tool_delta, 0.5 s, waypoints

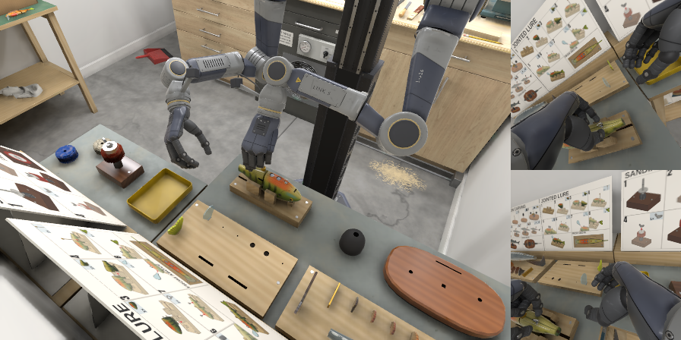R -133 583 561, 62 67 -41, -55 0 -84, 38, tips 15 20 124, 21 73 125, 4 73 125, -13 74 121, -28 76 110. L 5 598 553, 0 100 0, 40 0 92, 6, tips 15 -32 124, 16 -62 125, 7 -43 74, -10 -40 66, -21 -39 59. Base. Camera 1569, 1 75 66, 100 -2 0

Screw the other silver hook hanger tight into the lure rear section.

R500500500500500500501t500500500m500500500r500499500l500500500 L500500500499499516495t500494500i501508500m500500500l500500500 B500500500
